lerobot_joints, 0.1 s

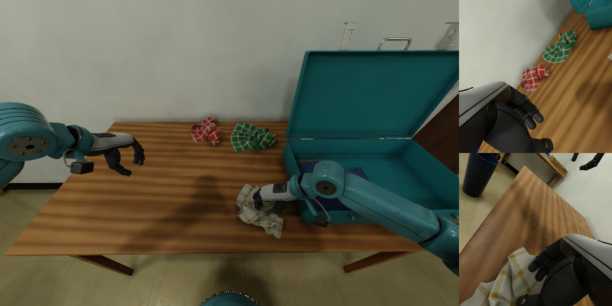R joints 43 48 -55 119 65 -60 -16, 400 -126 72, 0 0 -100, 33 94 0, 37, tips 15 21 125, 22 76 127, 3 71 127. L joints 41 61 -22 131 61 -84 29, 447 270 232, 0 0 -100, -94 33 0, 26, tips 15 -26 124, 21 -67 125, 4 -68 125. Torso joints 285. Base. Head 0 46. Camera 158 0 582, 70 0 -72, 0 -100 0
{"right_j1.pos": 42.9, "right_j2.pos": 48.4, "right_j3.pos": -54.8, "right_j4.pos": 118.6, "right_j5.pos": 64.8, "right_j6.pos": -60.4, "right_j7.pos": -15.7, "right_grip.pos": 39, "right_thumb_x.pos": 14.5, "right_thumb_y.pos": 21.0, "right_thumb_z.pos": 124.6, "right_index_x.pos": 21.8, "right_index_y.pos": 75.6, "right_index_z.pos": 126.9, "right_middle_x.pos": 3.5, "right_middle_y.pos": 71.2, "right_middle_z.pos": 127.0, "left_j1.pos": 41.0, "left_j2.pos": 61.5, "left_j3.pos": -21.5, "left_j4.pos": 131.2, "left_j5.pos": 61.2, "left_j6.pos": -84.1, "left_j7.pos": 29.4, "left_grip.pos": 27, "left_thumb_x.pos": 15.4, "left_thumb_y.pos": -26.5, "left_thumb_z.pos": 124.3, "left_index_x.pos": 20.9, "left_index_y.pos": -67.3, "left_index_z.pos": 125.4, "left_middle_x.pos": 4.1, "left_middle_y.pos": -67.6, "left_middle_z.pos": 125.1, "t1.pos": 285.2, "forward.pos": 0.0, "left.pos": 0.0, "turn_left.pos": 0.0, "pan.pos": 0.0, "tilt.pos": 45.7}

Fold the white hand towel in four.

{"right_j1.pos": 41.6, "right_j2.pos": 48.7, "right_j3.pos": -54.8, "right_j4.pos": 119.3, "right_j5.pos": 62.8, "right_j6.pos": -59.6, "right_j7.pos": -13.8, "right_grip.pos": 69, "right_thumb_x.pos": 14.7, "right_thumb_y.pos": 5.1, "right_thumb_z.pos": 123.8, "right_index_x.pos": 21.4, "right_index_y.pos": 87.5, "right_index_z.pos": 125.2, "right_middle_x.pos": 3.7, "right_middle_y.pos": 87.1, "right_middle_z.pos": 125.4, "left_j1.pos": 41.0, "left_j2.pos": 61.4, "left_j3.pos": -21.5, "left_j4.pos": 131.2, "left_j5.pos": 61.1, "left_j6.pos": -84.1, "left_j7.pos": 29.4, "left_grip.pos": 27, "left_thumb_x.pos": 15.3, "left_thumb_y.pos": -26.7, "left_thumb_z.pos": 124.2, "left_index_x.pos": 21.0, "left_index_y.pos": -67.3, "left_index_z.pos": 125.4, "left_middle_x.pos": 4.1, "left_middle_y.pos": -68.3, "left_middle_z.pos": 125.3, "t1.pos": 285.1, "forward.pos": 0.0, "left.pos": -0.1, "turn_left.pos": 0.0, "pan.pos": 0.0, "tilt.pos": 45.6}
